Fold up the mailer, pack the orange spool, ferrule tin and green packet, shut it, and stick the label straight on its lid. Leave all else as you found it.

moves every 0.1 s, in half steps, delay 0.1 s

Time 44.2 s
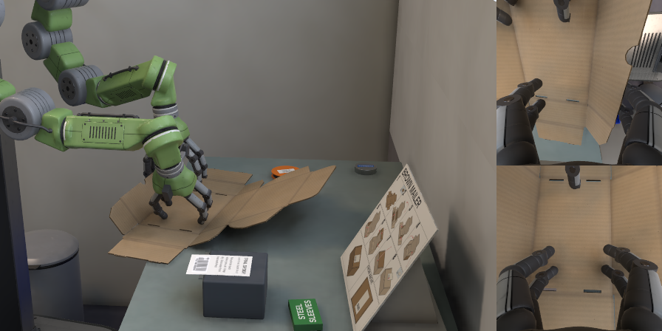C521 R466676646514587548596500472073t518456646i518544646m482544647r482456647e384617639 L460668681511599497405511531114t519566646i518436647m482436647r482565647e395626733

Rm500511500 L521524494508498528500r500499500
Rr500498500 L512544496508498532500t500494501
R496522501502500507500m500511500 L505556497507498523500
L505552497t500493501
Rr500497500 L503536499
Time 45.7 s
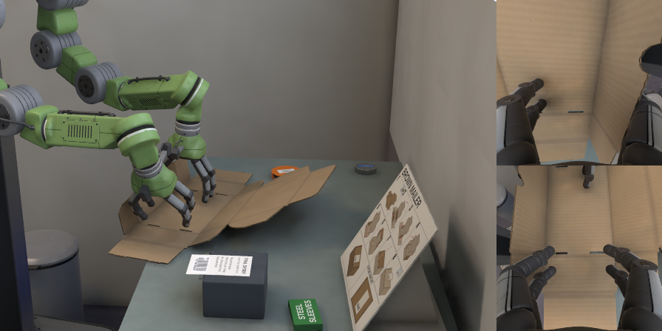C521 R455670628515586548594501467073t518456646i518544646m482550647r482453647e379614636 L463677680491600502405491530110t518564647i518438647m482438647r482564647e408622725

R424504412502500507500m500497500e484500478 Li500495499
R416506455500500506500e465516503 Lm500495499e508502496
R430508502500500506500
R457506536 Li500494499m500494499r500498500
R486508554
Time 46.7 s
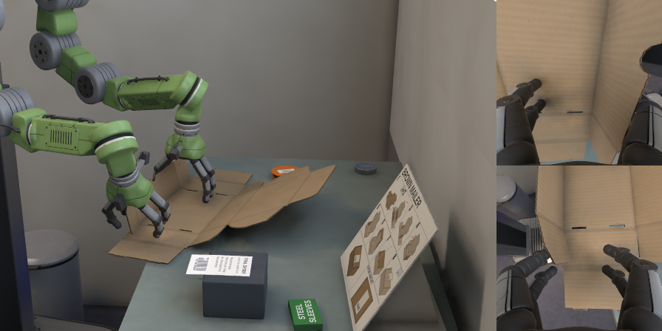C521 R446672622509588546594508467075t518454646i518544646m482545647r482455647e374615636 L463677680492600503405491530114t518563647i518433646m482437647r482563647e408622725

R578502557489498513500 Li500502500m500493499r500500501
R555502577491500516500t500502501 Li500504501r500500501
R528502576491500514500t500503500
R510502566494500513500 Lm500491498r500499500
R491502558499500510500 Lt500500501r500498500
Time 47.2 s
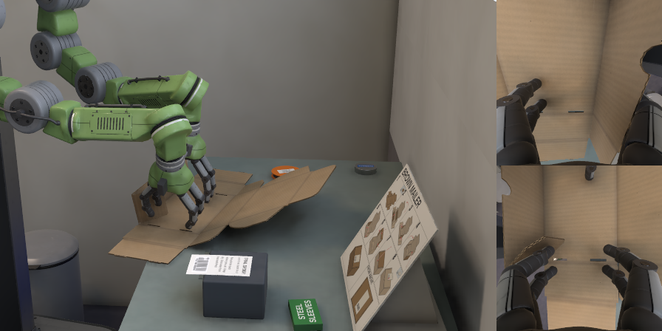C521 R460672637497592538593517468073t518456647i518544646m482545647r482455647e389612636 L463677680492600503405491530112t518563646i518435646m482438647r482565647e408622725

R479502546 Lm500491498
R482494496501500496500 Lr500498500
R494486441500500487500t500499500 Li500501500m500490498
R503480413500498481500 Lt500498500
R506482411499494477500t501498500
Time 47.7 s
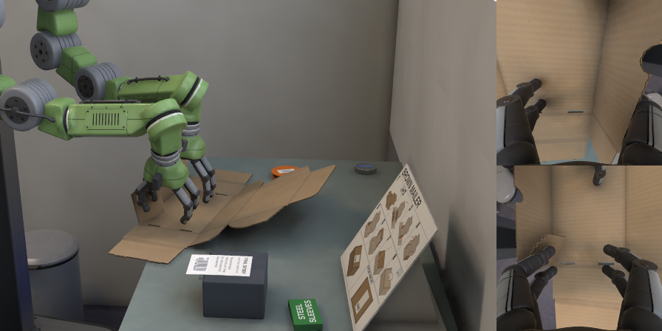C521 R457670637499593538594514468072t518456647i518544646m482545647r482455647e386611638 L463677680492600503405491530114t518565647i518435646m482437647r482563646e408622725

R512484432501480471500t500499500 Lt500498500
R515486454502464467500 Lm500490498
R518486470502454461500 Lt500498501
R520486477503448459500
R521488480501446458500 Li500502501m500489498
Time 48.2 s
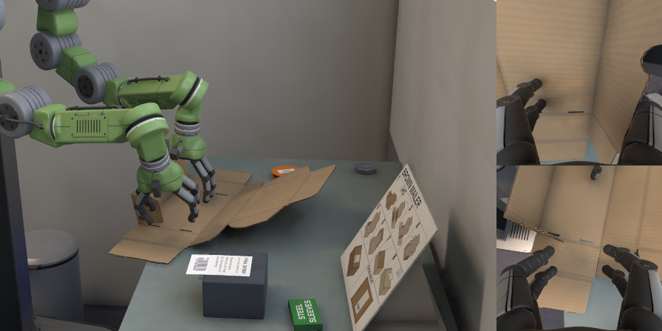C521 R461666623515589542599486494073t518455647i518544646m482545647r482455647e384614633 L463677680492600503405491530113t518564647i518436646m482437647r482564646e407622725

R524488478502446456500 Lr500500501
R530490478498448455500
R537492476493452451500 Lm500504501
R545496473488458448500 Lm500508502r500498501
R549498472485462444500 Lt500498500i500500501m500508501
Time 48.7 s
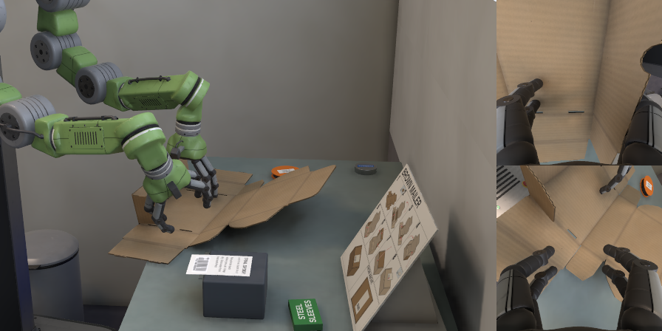C521 R469663617528582550578450537073t518455647i518544646m482545647r482455647e387617628 L463677680491600502405491530112t518564647i518437646m482430646r482565647e408622725

R552498471483464444500 Lt500497500i500505501m500504501r500495501
R552498471481464441500 Lt500493501i500511502m500509503r500490502
R549502472485466444500 Lr500490502
R546510475487468449500 Li500509502r500493502
R532528487492476461500 Lt500500501i500505501m500504502r500498501
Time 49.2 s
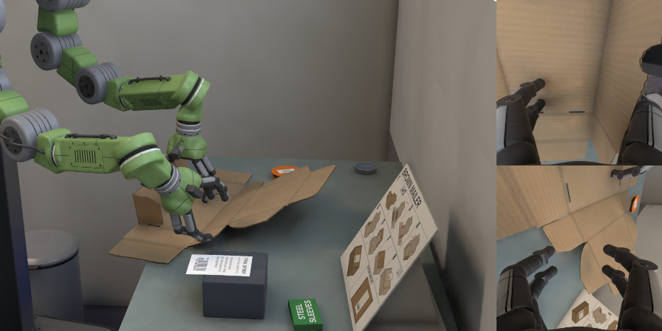C521 R482663609549569553531429564073t518455647i518544646m482545647r482455647e390623623 L464677680492600503405491530103t518559647i518440647m482435647r482560647e408622725

R516542501498484474500 Lt500502500i500502500m500502500r500501500
R510536520502492488500 Lt500503500i500501500m500500501r500501500
R514514534 Li500499500m500499500r500501500
R513502542 Lt500501500r500501500
R511498544 Lm500499500r500501500
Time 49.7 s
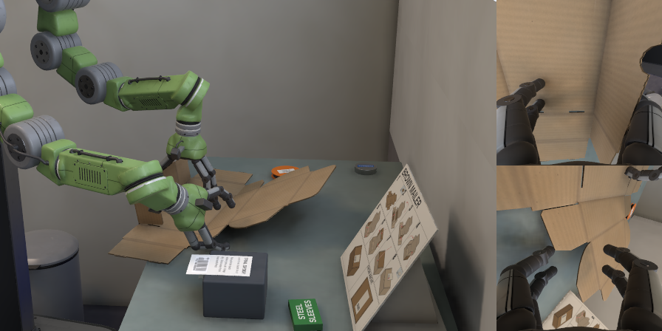C521 R487669613554561558512427567073t518455647i518544646m482545647r482455647e392626622 L463677680492600503405491530107t518563647i518440647m482435647r482562647e408622725

R498478539491500501500
R480456536480500502500 Li500499500m500499500
R480460523482500503500 Lt500501500
hold
Lr500500501
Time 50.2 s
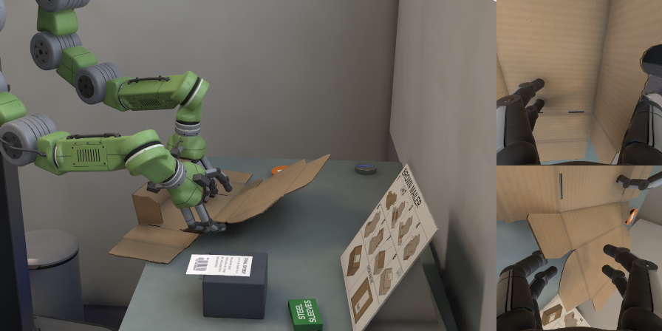C521 R485663621553568551513434574074t518455647i518544646m482545647r482455647e387627629 L463677680492600503405491530110t518564647i518439647m482433647r482564647e408622725

Lt500499500r500501500
Lr500499500
Lt500497501i500502501m500501501r500496501
R501500503 Lm500502501r500495501
R503502503
Li500503501
Lm500502501r500497501
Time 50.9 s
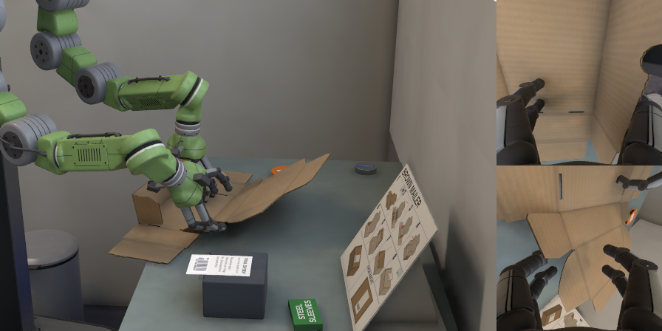C521 R485663621553568551513434574074t518455647i518544646m482545647r482455647e387627629 L463677680492600503405491530108t518564647i518439647m482434647r482563647e408622725

Li500502501r500498501
Li500501500m500501500
R498492512495498503500t501501500 Lt500499500m500499500r500500501
R494476536484496510500 Li500499500
R498470558475496517500
R513478570475496524500 Lr500499500
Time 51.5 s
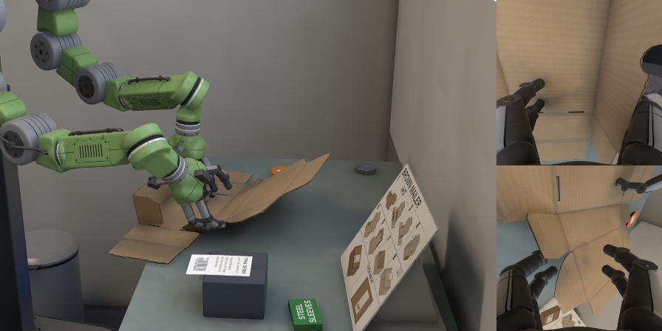C521 R485661624550571549514438577074t519455647i518544646m482545647r482455647e387627631 L463677680492600503405491530108t518564647i518440647m482434647r482565647e408622725

R530496569481496527500t500502500 Lt500501500
R543516562486494531500 Lt500500501
R548532554490496530500t499503500 Lt500499500i500501500r500498500
R544544544493498527500 Li500502501m500502501r500497501
R537550535496500524500 Lt500496501i500504501m500503501r500495501
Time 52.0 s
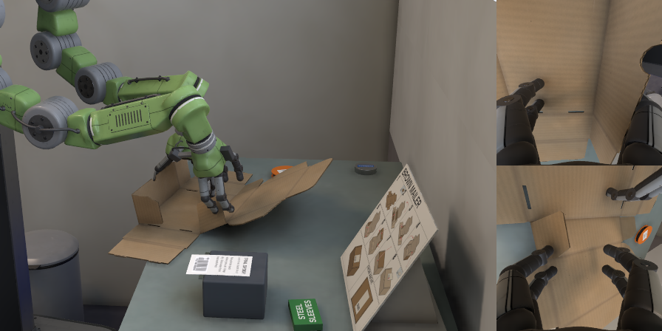C521 R491662639529588537523456587075t519454647i518544646m482545647r482455647e400619636 L463677680492600503405491530110t518565647i518439647m482434647r482565647e408622725

R528552524496502520500 Lt500498501i500502501m500502501r500496501
R512530508494502513500 Lr500498501
R489492488489500509500 Li500501500m500500501
R471462472485500506500 Lt500499500i500499500m500499500
R463456465483502507500 Lr500499500
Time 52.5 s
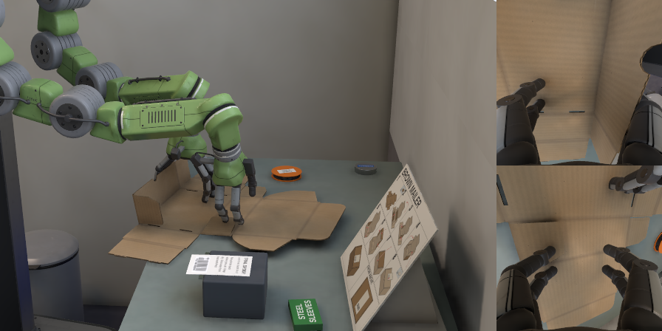C521 R496670643514594532530465589072t518457647i518544646m482545647r482455646e411614637 L464677680492600503405491530107t518564647i518440647m482435647r482564647e408622725

R457472463478502510500t500499500 Lt500501500m500499500
R451494463473500512500 Lm500499500r500499500
R445512463470500515500t500498500 Lr500500501
R442518464469500517500 Lt500499500i500499500
R453516470474500515500
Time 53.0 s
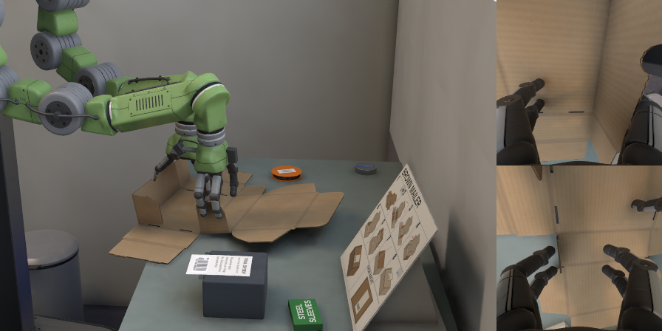C521 R484666633506599512532487594073t518456647i518544646m482545647r482455646e405614639 L463677680492600503405491530110t518565647i518439647m482434647r482564647e408622725

R474508483 Lt500497501i500501501m500501501r500496501
Lt500497501i500503501m500503501r500494501
Lt500497501
Lt500497501i500504501m500504501r500495501
hold
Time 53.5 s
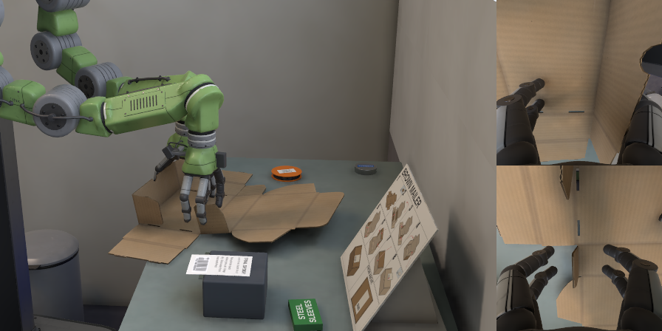C521 R478667629500600500533500594074t518455647i518544646m482545647r482455646e402615640 L463677680492600503405491530108t518563647i518440647m482434647r482563647e408622725

Lt500498500m500502501r500497501
Lt500499500i500501500r500499500
R497500501 Lm500500501r500500501
R493498502 Lt500501500i500499500r500501500
R492498504 Lm500499500
Lt500501500
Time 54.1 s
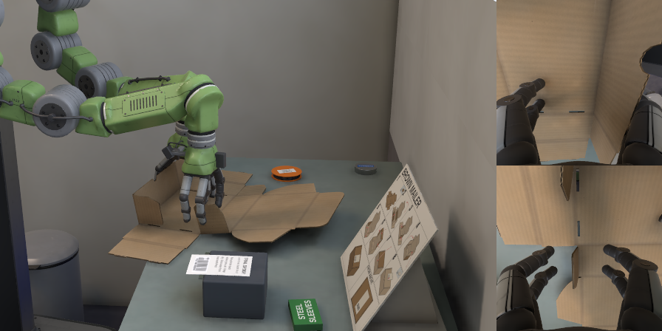C521 R477667629500600500533500594074t518455647i518544646m482545647r482455646e402615640 L464677680492600503405491530107t518562647i518440647m482435647r482564647e408622725

hold
R500500500 Lm500499500r500499500
Li500499500r500500501
Rm500487500r500513500
Rm500492502r500508502
Rm500485498r500515498 Lt500498500i500501500m500501500r500497500
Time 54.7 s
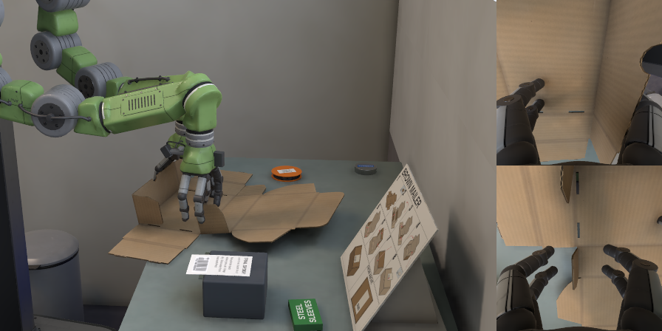C521 R476667630500600500533500594074t518455647i518544646m482543647r482458647e401615641 L463677680492600503405491530109t518564647i518439647m482434647r482566647e408622725

Rm500485498r500515498 Lt500497501i500503501m500503501r500494501
Rm500485497r500515497
Rm500486496r500514496 Li500502501m500502501r500497501
Rm500486495r500514495 Lt500499500i500501500m500501500r500499500
Rm500486495r500514495 Lm500500501
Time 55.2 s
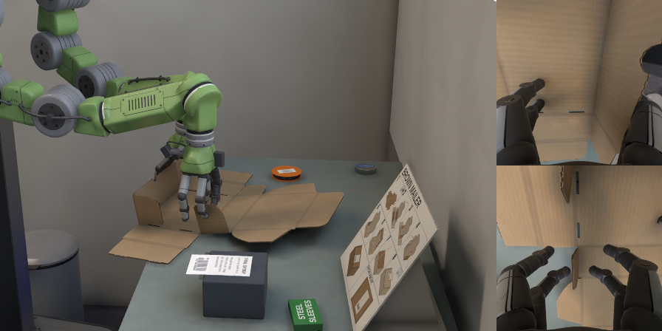C521 R476667630500600500533500594074t518455647i518544646m482521644r482479644e401615641 L463677680492600503405491530107t518563647i518440647m482434647r482563647e408622725

Rm500487494r500513494 Lt500501500i500500501m500499500
Rm500487493r500513493 Li500499500r500500501
Rm500488493r500512493
Rm500488493r500512493
Rm500488493r500512493 Lr500499500
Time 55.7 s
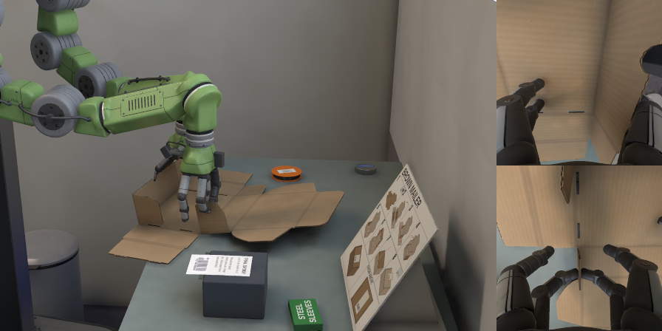C521 R476667630500600500533500594074t518455647i518544646m482507638r482493638e401615641 L463677680492600503405491530109t518565647i518439646m482434647r482565647e408622725

Lm500499500
hold
hold
R500496500
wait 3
R485494506
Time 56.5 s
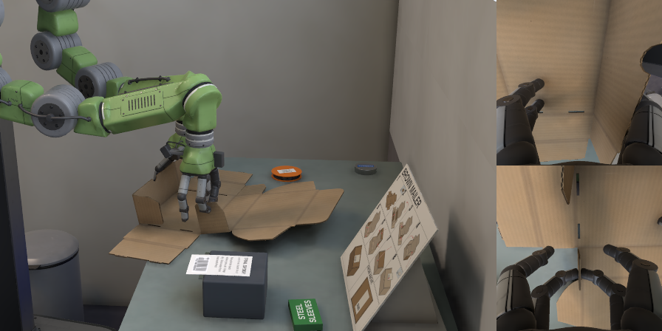C521 R476667629500600500533500594074t518455647i518544646m482507638r482493638e401615641 L463677680492600503405491530110t518565647i518439646m482434647r482565647e408622725

R467492512
R457494515
R457500515
R459508516
R461516517
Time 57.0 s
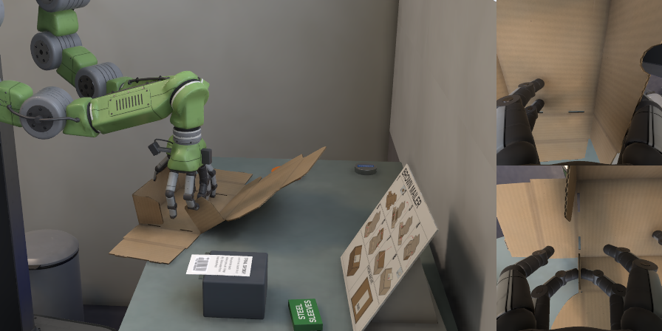C521 R469666632500600500533500594074t518455647i518544646m482507638r482493638e394617642 L463677680492600503405491530110t518565647i518439646m482434647r482565646e408622725

R461522515 L503518503502502507500
R464530513 L510518503502504507500
R469536511 L515518505
R473538510499500502500 L515518505501506509500
R485528506 L513518506
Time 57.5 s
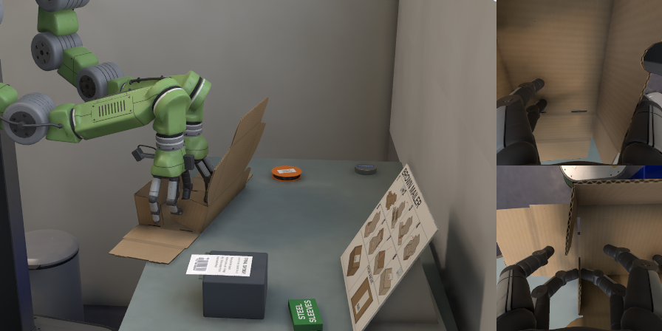C521 R460672635501600500533500594074t518455647i518544646m482507638r482493637e384621644 L465677680492600503405491531110t518565647i518439647m482439648r482566646e409622724

R494516504
L502520507502500507500
hold
R500506500
Rt500511500i500492500
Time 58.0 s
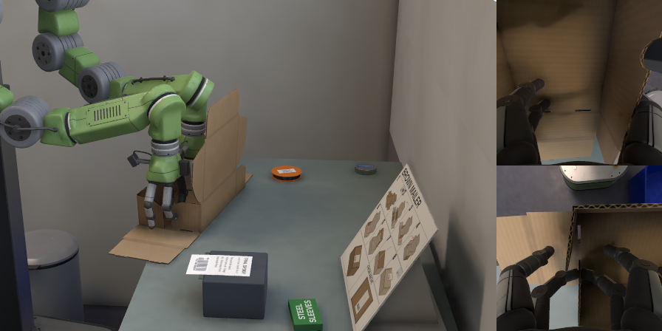C521 R458675636501600500533500594074t518455647i518544646m482507637r482493637e382623644 L466677680492600503406491533110t518565647i518439647m482444648r482566646e410621723

Rt500518501i500490501
Rt500520500i500485499
Rt500519498i500485498
Rt500519497i500486498
Rt500518496i500488498
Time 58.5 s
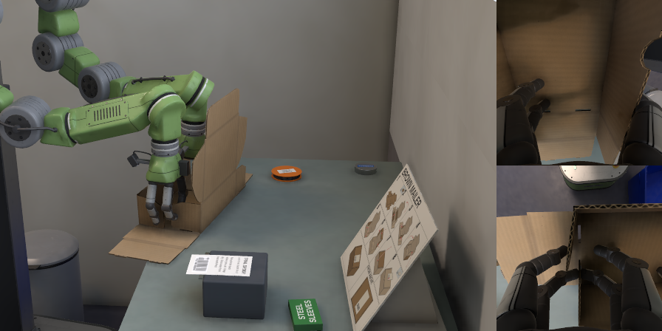C521 R458675636501600500533500594032t518480646i518528645m482507637r482493637e382623644 L466677680492600503406491533110t518565647i518439647m482444648r482566646e410621723

Rt500517496i500489499
Rt500514496i500489498
hold
hold
Rt500505498i500489497
Rt500507496
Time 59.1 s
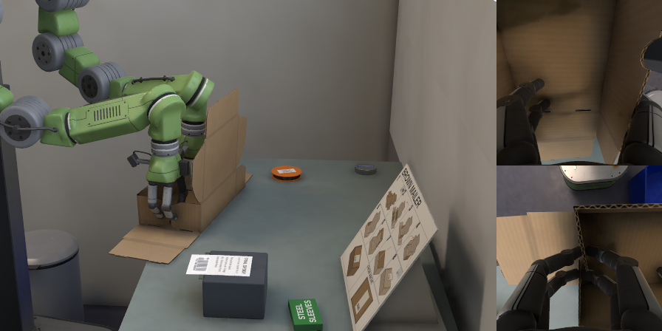C521 R458675636501600500533500594000t518500642i518515644m482507637r482493637e382623644 L466677680492600503406491533110t518565647i518439647m482444648r482566646e410621723

Rt501509496
Rt501510495i500491497
R501512504t501512495 L499518508m500494499r500499500
R503524509t500512494 L495516509t500499500m500499500r500499500
R504530512 L492514510t500501500i500499500r500501500
L491510510t500503500i500498500m500499501r500503500
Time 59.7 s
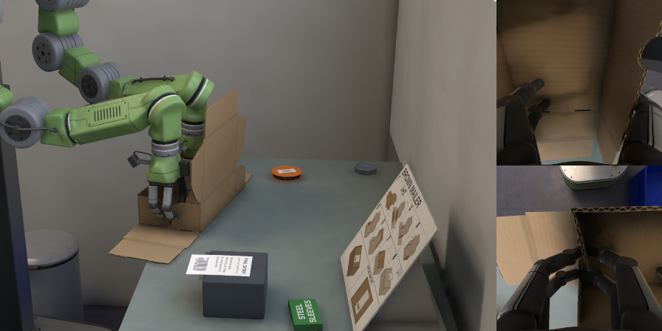C521 R458675637501600500533500594000t519502643i518516645m482507637r482493637e382623645 L466677680492600503406491533109t518564647i518439647m482442648r482565646e410621723

R501522504t500500497 L493498515499500508500t500504500i500497500m500500501r500504500
L500472525496498511500t500504500i500496500m500500501r500504500
Rt501500497 L509458549487496513500t500507500i500490500m500491501r500507500
L516470585476496509500t500509498i500486498m500483497r500511497
Rt501505498 L522492612471498505500t500514494i500484494m500480493r500514494
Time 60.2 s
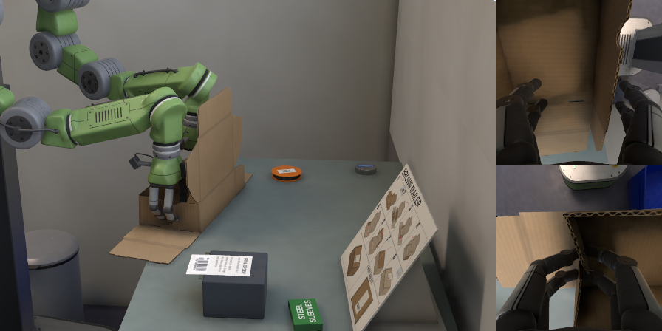C521 R458676637501600500533500594000t518499641i518514644m482506636r482493636e382623645 L465672686486599499406487533122t519570647i518432647m482436648r482571646e409619727

Rt501509499 L532500620470498501500t500517490i500483491m500481489r500516490
Re502502501 L540500608473498498500t500516489i500485490m500484489r500513490e500516540
Rt500504499 L545502586478498495500t500510493r500508494
Rt499506496 L548504554484500492500t500503497
Rt499508494 L547504517488500492500t500499500
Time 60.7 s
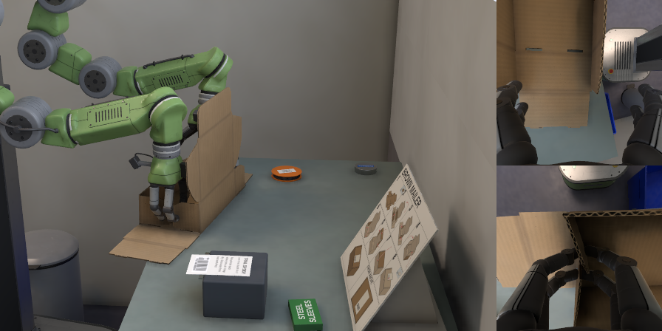C521 R458676637501600500533500594000t519500643i518514644m482506636r482493636e382623645 L474671712486596474406496533126t519593635i518410636m482410636r482591636e407622739

Rt499510494 L543506491492500493500
Rt500512494 L540504480494500492500
Rt501513494 L527504469491500495500
L500504448485500499500
L485504443484500503500
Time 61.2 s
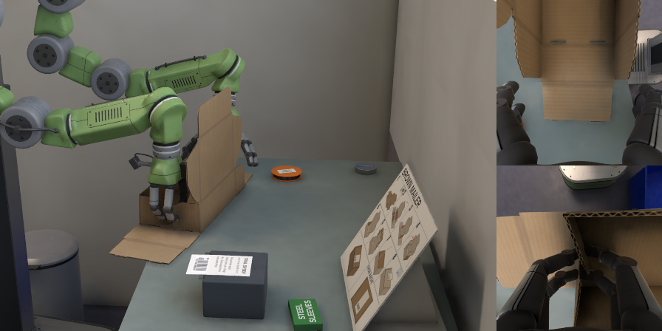C521 R458676637501600500533500594000t518500642i518515644m482507636r482493636e382623645 L484672711492593465406504534126t519592635i518408635m482408635r482592635e413623739

L487504464
hold
hold
L502500501
Lt500495504i500505503m500505504r500496503
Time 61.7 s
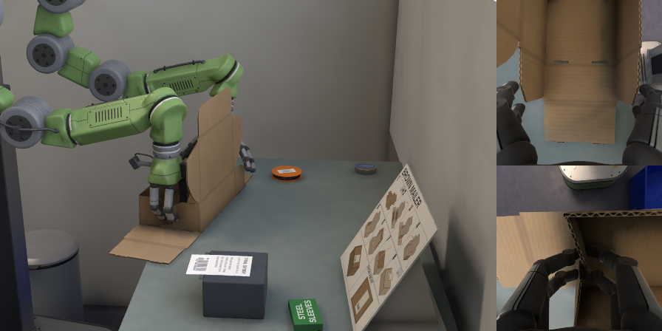C521 R458676637501600500533500595000t518501642i518515644m482507636r482493636e382623645 L482672703491591459406505533126t519592635i518408635m482408635r482592635e412624738

L499500497504500501500t500490508i500510507m500510508r500490507
L497500495506500502500t500488508i500512508m500512508r500487508
L500500494508500502500t500488508i500511508m500513508r500487508
L500500494506500502500t500489505i500508505m500513506r500489506
L498500493506500502500t500504497i500497498m500512503r500490504
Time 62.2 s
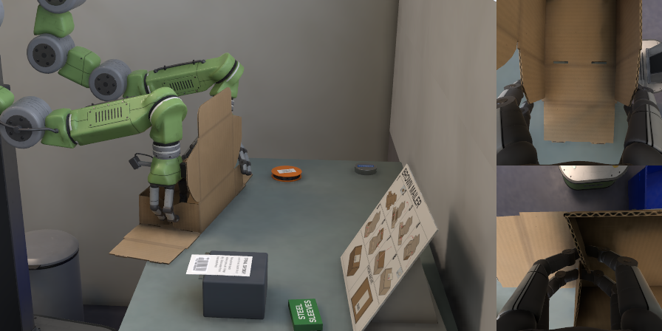C521 R458676637501600500533500595000t518501642i518515644m482507636r482493636e382623645 L482672703490592462406503533126t518580644i518418642m482420643r482580643e413623738

Lm500511501r500490502
L499500496504500499500m500511500r500489501
L499500496t500496502i500508504m500506502r500494502
L499498496t500483507i500526510m500521505r500479505
L499498496t500472508i500543510m500538503r500462504
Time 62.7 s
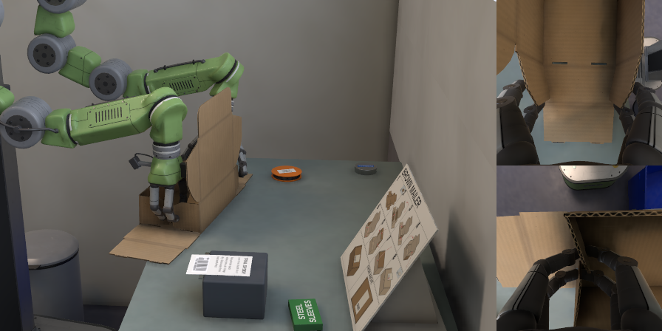C521 R458676637501600500533500595000t518501642i518515644m482507636r482493636e382623645 L481672702489593465406502533126t518582642i518417641m482435646r482566647e413623737

L499500496t500472506i500544506m500543500r500457501
L499502496502500501500t500479504i500539502m500533496r500466497
L498500493503500499500t500469497i500541489m500533484r500465483
L498498493503500499500t500462490i500535485m500528483r500470482
L498498493503500499500t500466488i500528484m500522486r500478485
